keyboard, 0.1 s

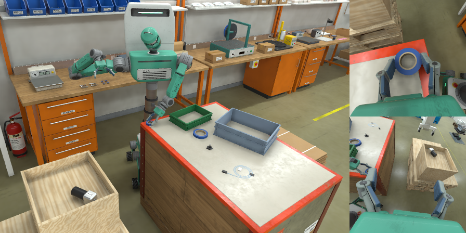R -453 777 1885, 44 50 -75, -86 -1 -51, 116. L -117 1130 1873, -60 69 -41, -57 0 82, 59. Base. Camera 2041, 3 50 87, 100 -6 0

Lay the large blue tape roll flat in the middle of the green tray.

L> d1 r5 x10
